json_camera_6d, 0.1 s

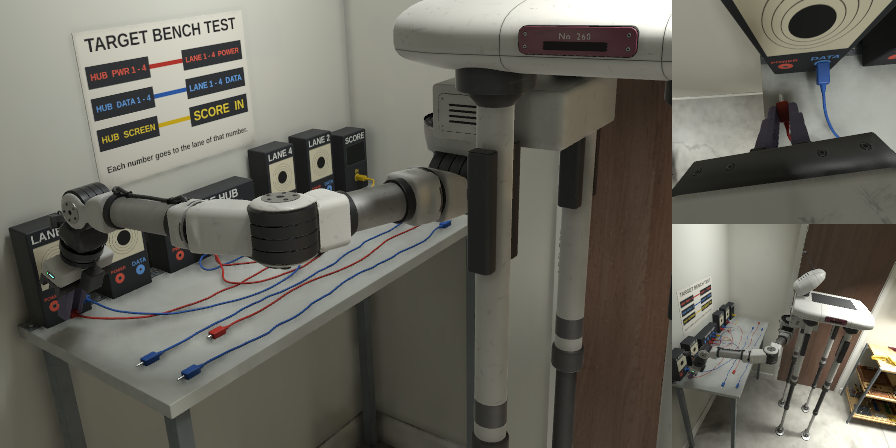R -461 147 1262, -32 78 53, 52 -32 79, 15. Base. Camera 1450, -7 -93 -35
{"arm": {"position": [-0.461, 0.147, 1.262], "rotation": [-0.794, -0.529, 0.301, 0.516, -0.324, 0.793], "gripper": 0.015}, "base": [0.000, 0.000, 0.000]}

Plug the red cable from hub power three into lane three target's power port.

{"arm": {"position": [-0.468, 0.150, 1.269], "rotation": [-0.736, -0.561, 0.378, 0.610, -0.308, 0.730], "gripper": 0.000}, "base": [0.000, 0.000, 0.000]}
